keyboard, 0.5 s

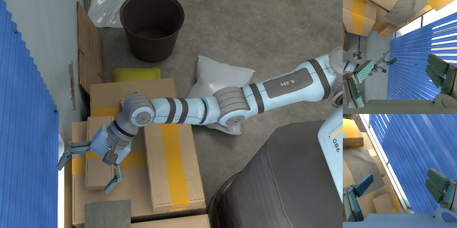R -161 815 240, -58 63 -52, -81 -47 34, 120. L 52 790 -46, -64 38 67, -70 6 -71, 120. Camera 1773, 6 88 46, 100 -7 0

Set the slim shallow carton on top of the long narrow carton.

R> d1 f43
